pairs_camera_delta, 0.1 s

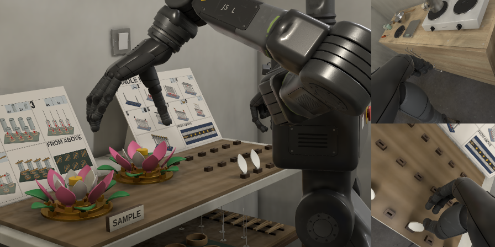R 255 9 1908, 25 97 3, -79 19 59, 15, tips 15 32 125, 24 62 126, 6 62 126, -10 40 66, -22 40 59. L -90 -5 1020, 2 98 19, 99 -5 16, 96, tips 15 12 123, 21 -106 124, 4 -106 125, -13 -107 122, -28 -104 102. Base. Camera 504, -3 -98 -19

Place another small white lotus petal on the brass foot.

R: position x=+18 y=+15 z=+9 rotation rx=+0.1 ry=+4.4 rz=+0.9 thumb thumb_x=+0 thumb_y=+0 thumb_z=+0 index index_x=+0 index_y=+0 index_z=+0 middle middle_x=+0 middle_y=+0 middle_z=+0 ring ring_x=+0 ring_y=+0 ring_z=+0 little little_x=+0 little_y=+0 little_z=+0 | L: position x=+0 y=+0 z=+0 | base forward=+0 left=+0 turn_left=+0.0
